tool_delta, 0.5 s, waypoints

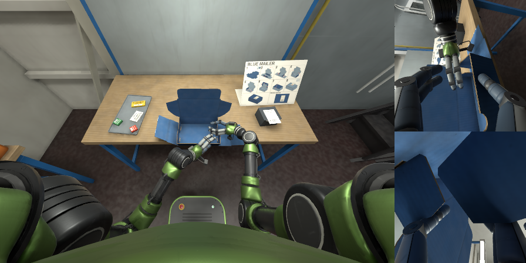R 89 668 457, -95 18 25, -29 -25 -93, 36, tips 0 -28 146, 12 25 147, -12 25 147. L 74 653 341, 72 20 66, -15 98 -13, 67, tips 0 43 146, 12 -41 147, -12 -41 147. Base. Head 0 58. Camera 1556, 0 85 53, 100 0 0

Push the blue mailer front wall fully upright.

R515496504501499483490t500507498i500495499m500495499 L490496509503502501496t500496500i500499499m500499499 B500500500
